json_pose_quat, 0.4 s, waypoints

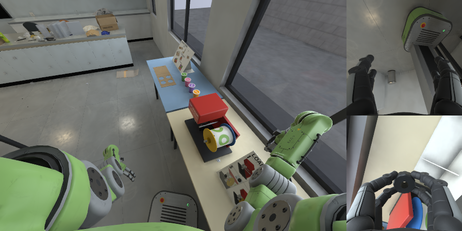R 447 -499 1031, 0 -2 -100, -81 59 -1, 25, tips 19 -20 145, 18 22 145, -18 20 145, -18 -20 145. L 213 398 686, -49 -29 -82, 26 -95 18, 126, tips 18 74 147, 18 -74 147, -18 -74 147, -18 74 147. Base. Camera 108 10 1658, 61 9 -78, 14 -99 0
{"right": {"position": [0.447, -0.499, 1.031], "rotation": [0.003, 0.453, -0.892, 0.010], "gripper": 0.025, "thumb": [0.019, -0.020, 0.145], "index": [0.018, 0.022, 0.145], "middle": [-0.018, 0.020, 0.145], "ring": [-0.018, -0.020, 0.145]}, "left": {"position": [0.213, 0.398, 0.686], "rotation": [0.123, 0.948, 0.103, -0.274], "gripper": 0.126, "thumb": [0.018, 0.074, 0.147], "index": [0.018, -0.074, 0.147], "middle": [-0.018, -0.074, 0.147], "ring": [-0.018, 0.074, 0.147]}, "base": [0.000, 0.000, 0.000]}

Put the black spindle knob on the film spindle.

{"right": {"position": [0.477, -0.419, 1.082], "rotation": [0.030, 0.697, -0.713, 0.072], "gripper": 0.011, "thumb": [0.018, 0.012, 0.127], "index": [0.018, -0.024, 0.116], "middle": [-0.018, -0.024, 0.117], "ring": [-0.018, 0.025, 0.116]}}
